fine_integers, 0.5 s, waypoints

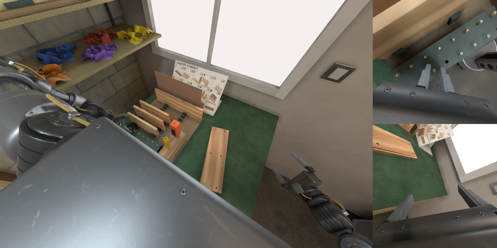R 509 -243 185, 74 57 -35, 47 -6 88, 110. L 240 570 69, 22 -21 -95, -69 -73 0, 22. Base. Head 34 55. Camera 110 40 766, 47 32 -82, 56 -83 0
50888,-24256,18506,13759,19022,15587,11000,23975,57050,6891,27820,-11076,4380,2200,0,0,0,5910,9665

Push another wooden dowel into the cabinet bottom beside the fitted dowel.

50906,-24257,18496,13761,19022,15587,11000,23869,57102,6227,27821,-11077,4368,0,9,0,2,5904,9664
